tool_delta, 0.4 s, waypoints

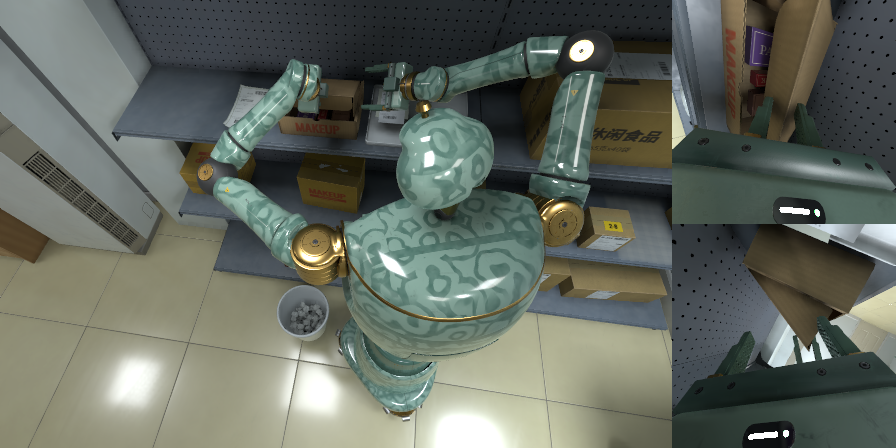R 56 689 811, -78 41 47, -13 63 -76, 88. L -89 697 801, 10 76 64, 12 -65 75, 31. Base. Camera 1932, -4 87 49, 100 5 0

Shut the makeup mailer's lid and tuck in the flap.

R500500501 L502473517480500500540 B500500500
